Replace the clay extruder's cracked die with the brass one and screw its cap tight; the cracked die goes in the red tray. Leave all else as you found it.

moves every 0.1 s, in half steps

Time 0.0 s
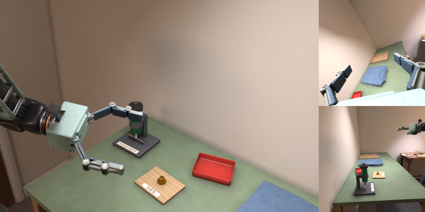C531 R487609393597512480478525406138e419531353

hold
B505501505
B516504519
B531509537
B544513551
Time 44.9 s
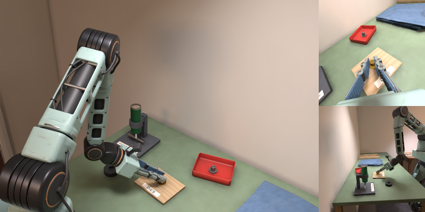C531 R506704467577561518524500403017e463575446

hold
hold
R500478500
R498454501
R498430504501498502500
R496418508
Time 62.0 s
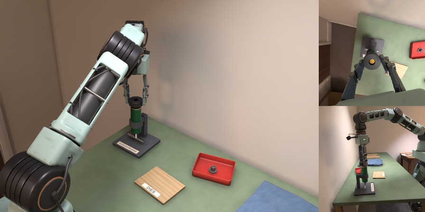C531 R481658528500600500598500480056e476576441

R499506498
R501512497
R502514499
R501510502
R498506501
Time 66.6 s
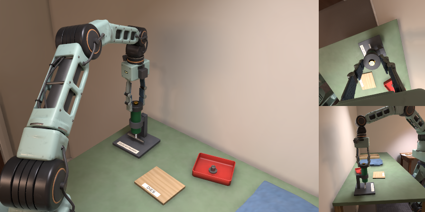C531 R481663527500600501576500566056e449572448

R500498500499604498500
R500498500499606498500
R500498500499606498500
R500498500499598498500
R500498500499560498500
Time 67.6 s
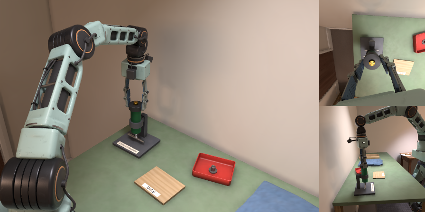C531 R481663528500600500593500465056e444575450

R500498500500500500511
hold
hold
hold
R499502498499492498500
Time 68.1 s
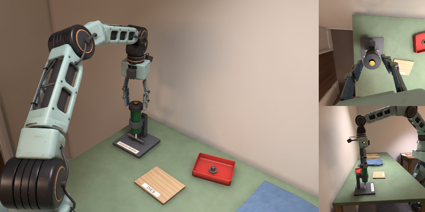C531 R481663528499600500593501465068e444575450

R499502498499454498500
R500500500500416500500
R502500499501398502500
R502500499499396503500
R500500500498394501500
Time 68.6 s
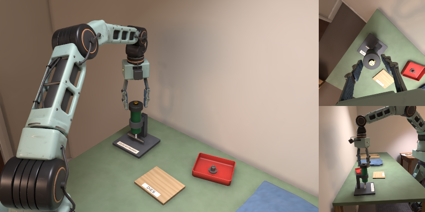C531 R481663527500600500593500537068e448573449

R501500502500394500500
R500500500500396500500
R502500499500396500500
R500500500498394501500
R500500500498396501500
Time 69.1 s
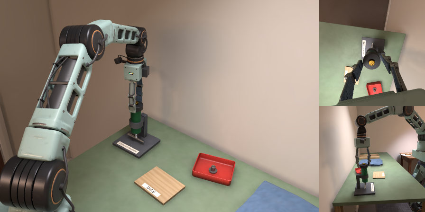C531 R481663527501600500518500598068e453572447

R498500501499394503500
R500500500499394503500
R502500499500396500500
R500500500500396500500
R498498501498394501500
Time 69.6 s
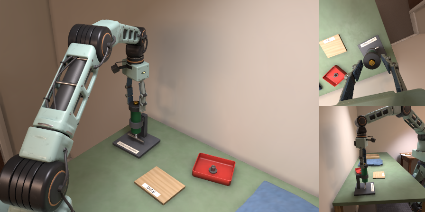C531 R481663527501600500433500575068e458571445

R500500500498396501500
R500502500498396501500
R500500500498396501500
R500500500499396503500
R502500499501394502500
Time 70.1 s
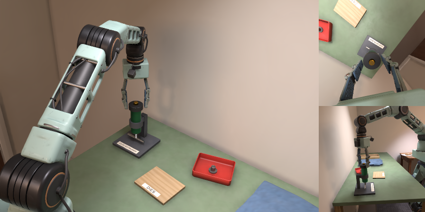C531 R481663528500600500403500474068e464572444

R502500499500394500500
R498500501500394500500
R498500501498396501500
R500500500498396501500
R500500500498396501500
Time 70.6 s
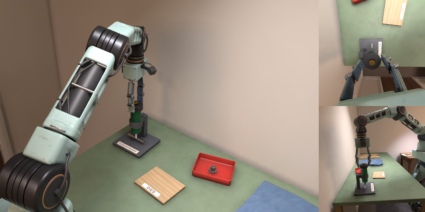C531 R481663528500600500461500408068e469573443

R500502500500394500500
R500500500500394500500
R502500499498394501500
R500500500498396501500
R500502500498394501500
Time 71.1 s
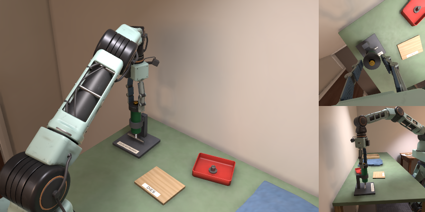C531 R481663527500600500558500418068e474575442

R500500500499396503500
R500500500501402502500
R500500500500440500500
R500500500500478500500
hold
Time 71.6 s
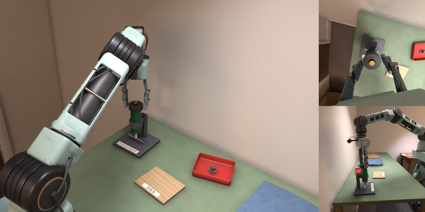C531 R481663527500600500598500482068e477577441

R500500500500500500480
hold
hold
hold
hold
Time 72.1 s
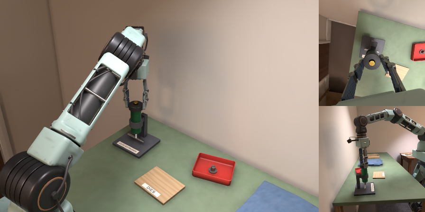C531 R481663528500600500598500483057e477577441

hold
R500500500500508500500
R500502500500546500500
R500502500500586500500
R500502500502602499500
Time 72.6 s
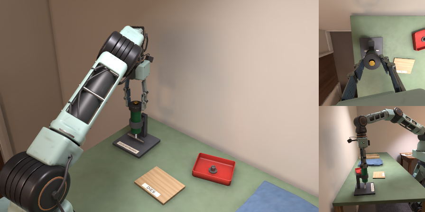C531 R481663528500600500587500451057e476576441

R500502500502606499500
R500502500500606500500
R500502500500604500500
R500502500502604499500
R500502500501606497500
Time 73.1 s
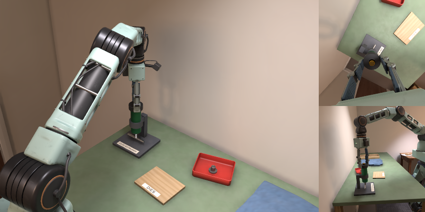C531 R481663527500600500505500400057e471574442

R500502500501606497500
R498502501502606499500
R498502501502606499500
R498502501501606497500
R498502501501606497500
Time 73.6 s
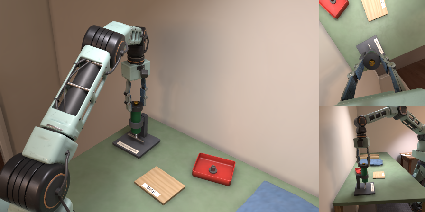C531 R481663527499600500424499435057e465572444

R501502502501604497500
R501502502502604496500
R501502502502604496500
R501502502501604497500
R501502502499606496500
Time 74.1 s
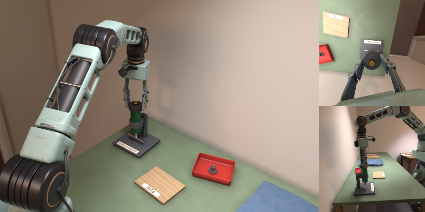C531 R481663527499600500408499539057e460571445

R501502502499606496500
R501500502498606497500
R501500502498606497500
R501500502498606497500
R501500502498606497500
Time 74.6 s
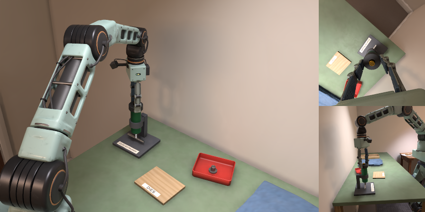C531 R481663527499600501485499599057e455571446

R503500501498604497500
R503500501499604498500
R503500501499604498500
R503500501499606498500
R502500499499606498500
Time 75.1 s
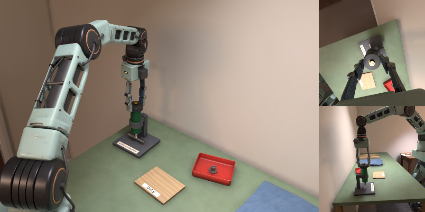C531 R481664527500600500575500566057e449573448

R502500499499606498500
R502500499499604498500
R500500500499604498500
R500500500499598498500
R500500500501562497500
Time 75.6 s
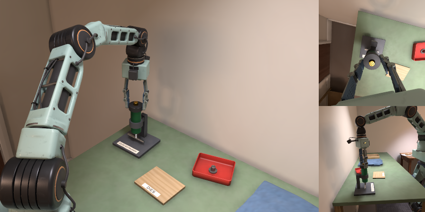C531 R481664528499600500596501473057e445575450

hold
R500500500499502498500
hold
hold
R500500500499500498510
hold
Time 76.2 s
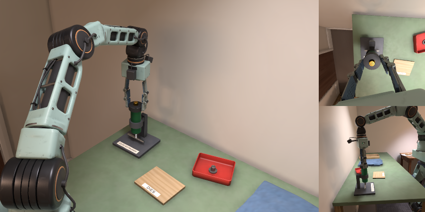C531 R481664528499600500593501464057e444575450

hold
hold
R500500500500492500500
R500500500500454500500
R502500499500416500500
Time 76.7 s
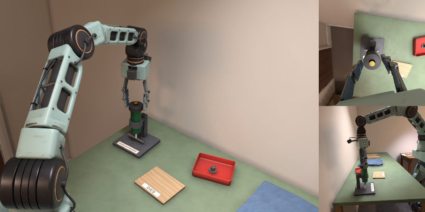C531 R481664528500600500598500479067e444575450

R500500500500398500500
R499500498498394501500
R499498498498396501500
R500498500499396503500
R500500500499394503500
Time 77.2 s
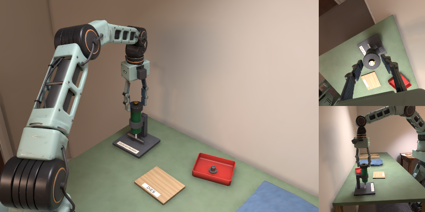C531 R481664527500600500571500570067e450573448

R500502500500394500500
R500500500500394500500
R500498500498396501500
R501500502498396501500
R500502500501394502500
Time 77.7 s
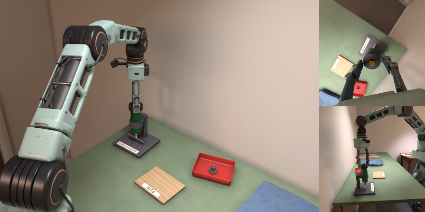C531 R481664527500600500478500598067e455572447

R500500500501396502500
R500498500498396501500
R500500500498394501500
R500502500498394501500
R500500500500394500500
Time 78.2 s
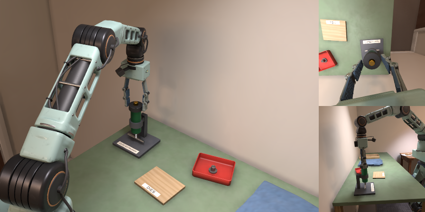C531 R481664527500600500406500533067e460572445

R500500500498394501500
R500500500498396501500
R500500500498396501500
R499500498500394500500
R500500500501394502500
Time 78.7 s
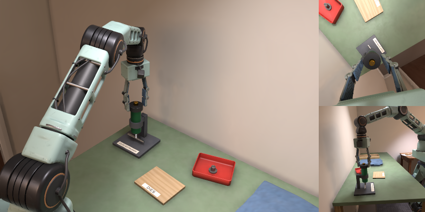C531 R481663527500600500416500446067e466572443

R500500500499396503500
R501500502498394501500
R500502500500394500500
R500500500500396500500
R500500500498396501500
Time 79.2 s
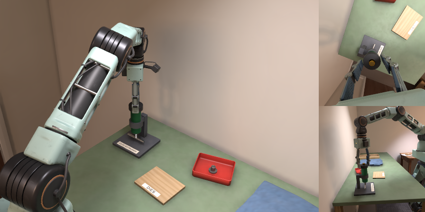C531 R481664527500600500511500401067e471574442

R500500500498394501500
R500502500500394500500
R500500500500394500500
R500500500498396501500
R500500500498404501500
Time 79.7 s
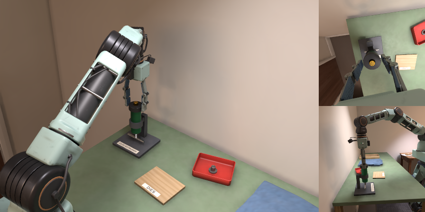C531 R481663527500600500590500457067e476576441

R500500500500440500500
hold
R500500500500498500500
R500500500500500500481
hold
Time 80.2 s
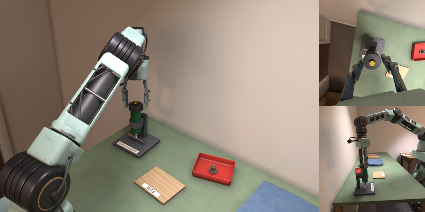C531 R481663527501600500598499482067e477577441

hold
hold
hold
hold
R500500500501508502500
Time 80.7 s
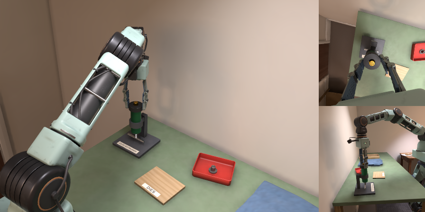C531 R481663527501600500598499482056e477577441

R500502500501546502500
R500502500500586500500
R500502500500602500500
R500502500500606500500
R500502500502608499500
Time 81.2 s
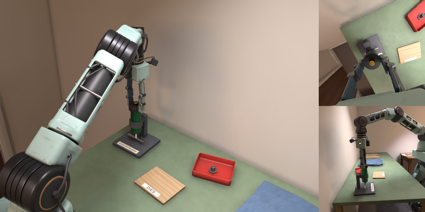C531 R481664527500600500560500420056e473575442

R500502500502606499500
R500502500502606499500
R500502500502606499500
R500502500502606499500
R500502500502606499500
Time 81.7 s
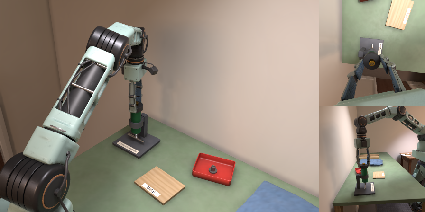C531 R481664527500600500464500407056e468573443

R500502500502606499500
R500502500502606499500
R500502500501606497500
R500502500501606497500
R500502500501606497500
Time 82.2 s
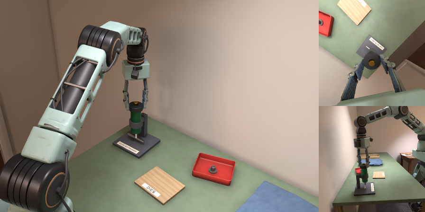C531 R481664527499600500402499482056e463572444

R500502500501606497500
R500502500501606497500
R500502500499606496500
R500500500499606496500
R500500500499606496500
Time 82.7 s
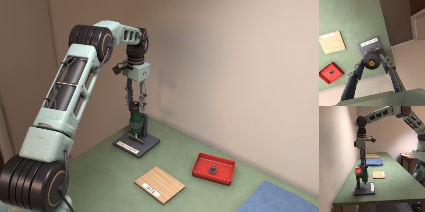C531 R481664527499600501433499574056e458571446

R500500500499606498500
R500500500499606498500
R500500500499604498500
R500500500499606498500
R500500500499608498500
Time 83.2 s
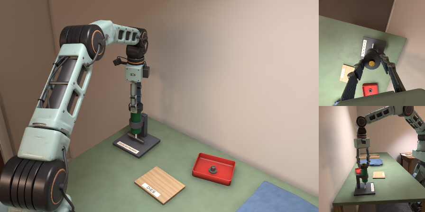C531 R481664527499600501528499596056e452572447

R500500500499606498500
R500500500499606498500
R500500500499606498500
R500500500499608498500
R501500502500604500500
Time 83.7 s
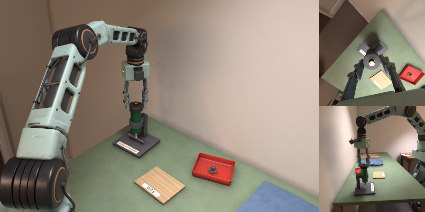C531 R481664527500600500596500526056e447574449

R500500500502588499500
R500500500501572497500
R500500500499554498500
R500498500500540500500
R499498498500524500500
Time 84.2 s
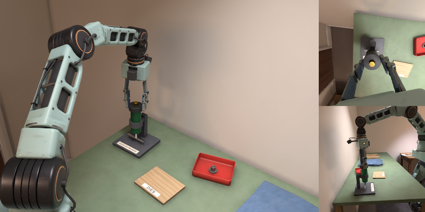C531 R481664528500600500595500468057e444575450

hold
R500498500500506500500
hold
R500498500500506500515
hold
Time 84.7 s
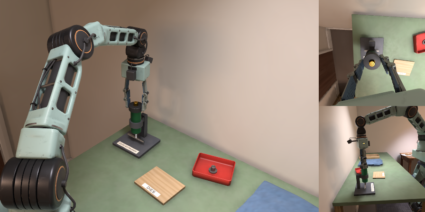C531 R481664528500600500593500464061e444575450

hold
hold
hold
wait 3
R499502498
hold
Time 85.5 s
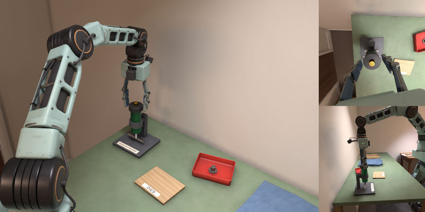C531 R481664527500600500593500463072e443575450

hold
hold
R500482500500500500503e493500500
R500460500500500500508e489492495
R498438497506500498500
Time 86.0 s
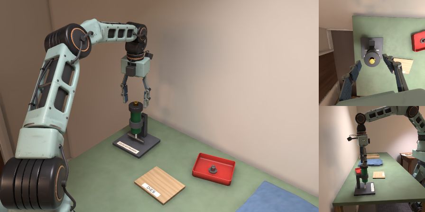C531 R481658527500600501593500463080e442574450

R499428491512500497505
R497434485520500494500
R494450480526500492503
R495464477528500491500
R495472477531500492500
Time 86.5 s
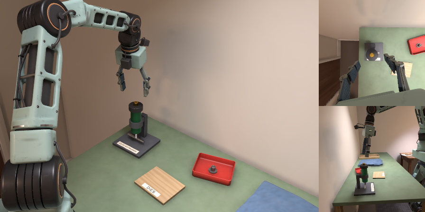C531 R480644523506597524593503463087e435555434

R494478480526498492500
R496480483522500493503
R497486488518500495500
R496490491512500497500
R497494495506500498500
